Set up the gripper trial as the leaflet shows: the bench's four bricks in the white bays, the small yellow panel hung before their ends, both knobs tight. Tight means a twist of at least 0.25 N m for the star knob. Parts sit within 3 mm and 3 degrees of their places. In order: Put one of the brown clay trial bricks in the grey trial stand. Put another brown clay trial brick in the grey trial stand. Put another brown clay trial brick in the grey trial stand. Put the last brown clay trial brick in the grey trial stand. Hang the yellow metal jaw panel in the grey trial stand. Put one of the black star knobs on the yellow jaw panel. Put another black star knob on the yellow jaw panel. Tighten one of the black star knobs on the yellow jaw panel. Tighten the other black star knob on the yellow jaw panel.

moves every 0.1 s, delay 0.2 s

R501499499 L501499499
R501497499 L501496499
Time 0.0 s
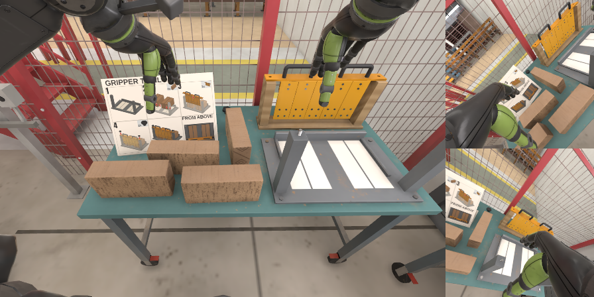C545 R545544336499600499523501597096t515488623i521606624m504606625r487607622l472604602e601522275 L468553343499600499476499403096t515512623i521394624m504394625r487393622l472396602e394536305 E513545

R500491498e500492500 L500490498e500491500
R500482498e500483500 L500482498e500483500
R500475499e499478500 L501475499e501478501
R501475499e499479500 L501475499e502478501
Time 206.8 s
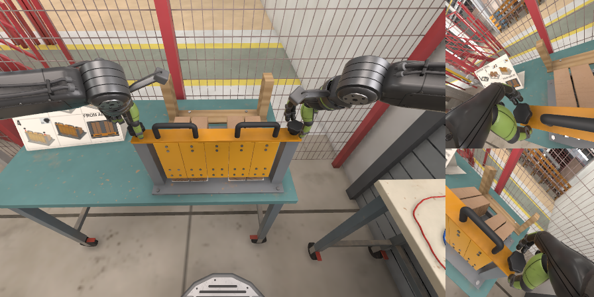C550 R550594350501600500474501597054t515513624i524581625m507581625r490541565l478539558e614531280 L439596348501600501561501421053t515487624i523419625m506419625r490459564l478461559e385538288 E500550

R500499500500464500500l501500500 L500500498499464500500r500501501e529487520
R500500500500463500500e500525507 L500499499499463500500e530480517
R500500499500462500500e498534512 L500499499500462500500e531478514
R500500498500471500500 L500499499500472500500e524482509
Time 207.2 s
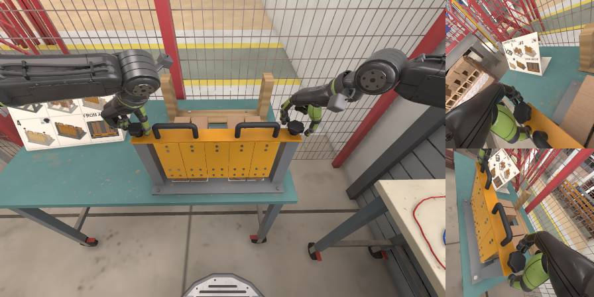C550 R550594350501600500428501569054t515513624i524581625m507581625r490540566l479539559e617535277 L439596348500600500593500464053t515487624i523419625m506419625r490460566l478461559e397535298 E500550

R499499498500487500500 L500498499500487500500
R499498498500497500500
hold
hold
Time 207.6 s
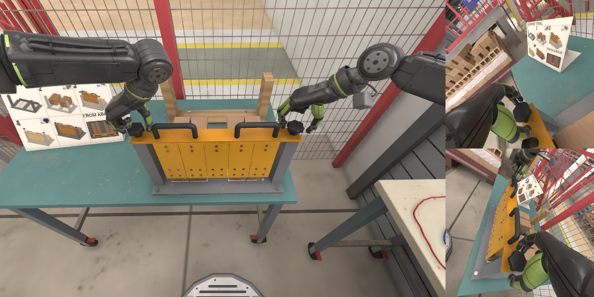C550 R550594349500600500409500542054t515513624i524581625m507581625r490540566l479539559e616544280 L439596348499600501600501497053t515487624i523419625m506419625r490460566l478461559e406528301 E500550

hold
hold
L499500500
L498500500
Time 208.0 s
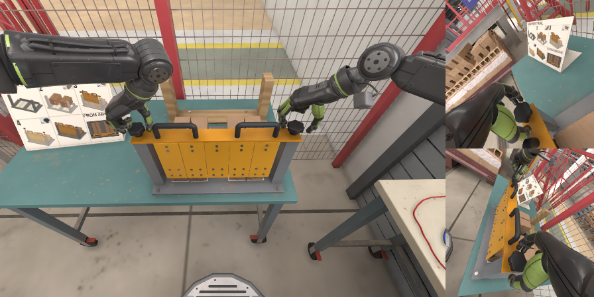C550 R550594350500600500409500542054t515513624i524581625m507581625r490540566l479539559e616544281 L439596348500600500600500497053t515487624i523419625m506419625r490460566l478461559e406528302 E500550

hold
hold
hold
R499499499500502500500t500507500i500493500m500493500 L500499499500502500500t500493500i500507500m500507500
R499499499500505500500t500503500i500499500m500499500 L500499499500505500500t500498500i500501500m500501500
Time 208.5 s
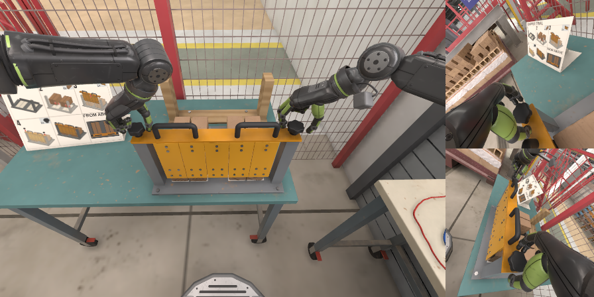C550 R550594349500600500409500542054t515513624i524581625m507581625r490540566l479539559e616544280 L438596348500600500600500497053t515487624i523419625m506419625r490460566l478461559e406528302 E500550

R500498499501510500500t501509499i499496500m500497499r500500499l500500499 L499499499500511500500t500491499i500504500m500504499r500500498l501500499
R500498499501517500500t500504500i500496500m500495500r499500500l500500501 L499498499500517500500t500496500i500505500m501505500r500499500l501500500
R499498498500526500500m500496500r500500501 L499498498500526500500i500505500m500505500r500500501
R498498498500534500500t500498500i500501500m500500501r500500501l500500501 L499499498500534500500t499500500i500501500m501500500r500500501
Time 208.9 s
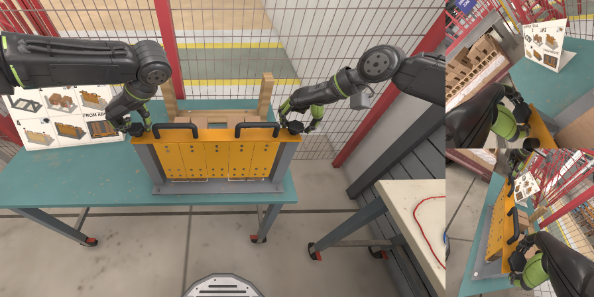C550 R550594349500600500413500549046t515518624i524578625m507578625r490540566l479539559e617544279 L438596348500600500599501488046t515483624i524422625m506422625r490460566l479461559e405528301 E500550

R499498499501538500500t502507499i499498500m500498499r500500499l500500499 L499499499501538500500t500492499i500503500m500502499r500500499l500500499e477497482
R499498499501538500500t502515497i499494499m499494498r500500497l500500497e498497503 L500499499501538500500t500484497i499507499m500506498r500500497l500500497
R499498499501539501500t502520496i499490499m499491498l501500497 L499499499500539501500t500480495i499509498m499508497
R499498500501542501500t501517496m499490497r500500497 L499499499500541501500m500508498r500500497l501500497
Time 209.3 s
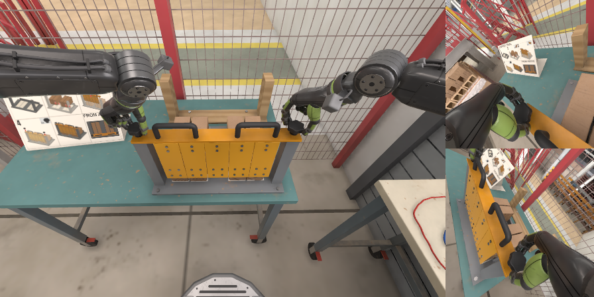C550 R550594349501600500444500583042t515520624i524576625m507577625r490540566l479539560e619540277 L439596348500600500583500445041t516481624i524425626m506425625r490460566l479461559e397527295 E500550

R499498500501547500500t501518496i499489498m500489497r500500497l501501497e479490524 L498499499500546500500t500480495i499511498m500510498r500500497
R499497500501550500500r500500497 L498499500500549500500r500500497l500500498e468514466
R499497500501548500500r500500497l500500498 L498498500501547500500r500500497l500500498
R499498501501543501500r500500497l500500498 L498499500501542500500t499480495i499510498r500500497l500500498e482509476
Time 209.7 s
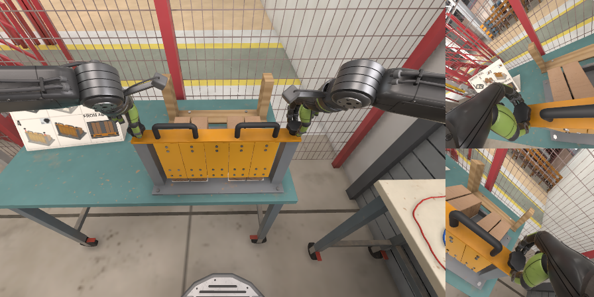C550 R550594349500600500504500600038t515522624i524575625m506576625r490540562l479540556e614539283 L439596348500600499534500406038t516479624i523426625m506425625r490460562l479461556e384530284 E500550

R500497500501540501500 L498499500500540500500
R501497499500538500500t503519496r500501497l500501498e471496522 L498499500500537500500r500499498l500499498
R501498499500536500500e470491519 L498499500500535500500
R500498499500536500500e469483515 L498499501500535500500e498516503
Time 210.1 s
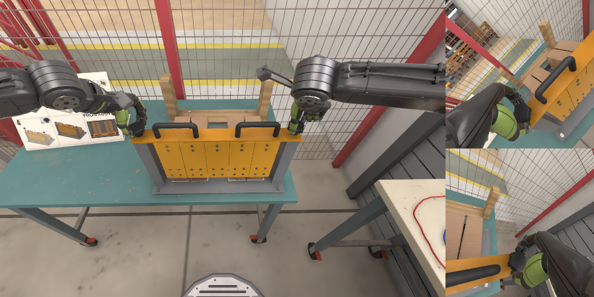C550 R550594350500600500570500571038t514522624i524574625m506576625r490540559l479540553e598536297 L439596348499600500462499408038t517479624i524427625m506426625r491460559l479460553e375535273 E500550

R501498499500537500500t502517496i498492499m500492498r500501499l500501499e466478513 L499499501500537500500t497480495r499499499l500499499e500525508
R501498499500537499500t502513497i498494499m500493498e465478511 L499499500500537499500e503526513
R501498499500529499500r499501499l500501499e472483507 L499499500500529499500
R501498499500514500500r499502499 L499499500500514499500r500499499
